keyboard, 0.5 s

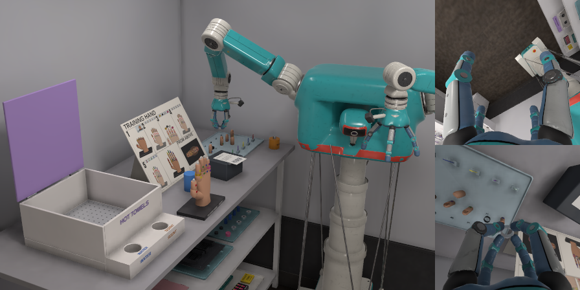R 12 778 2257, -2 100 0, -78 -2 -63, 20, tips 0 -16 123, 16 0 123, 0 17 123, -17 0 123. L 495 572 1453, 0 100 0, -93 0 36, 126, tips 0 73 123, 73 0 123, 0 -73 123, -73 0 123. Base. Camera 921, 0 36 93, 100 0 0

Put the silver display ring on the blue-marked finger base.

R> a14 r37 s113 e4 x4
